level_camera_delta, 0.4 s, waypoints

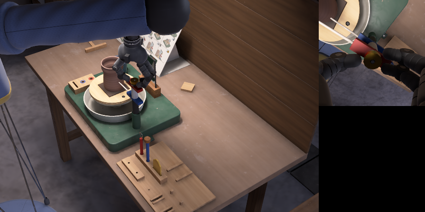R -100 1065 1375, 0 100 1, 92 0 -40, 34, tips 0 -29 158, 15 27 160, -15 28 160. Base. Camera 2106, 0 65 76, 100 0 0

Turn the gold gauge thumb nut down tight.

R500499500500440500500t500500500i500500500m500500500 B500500500
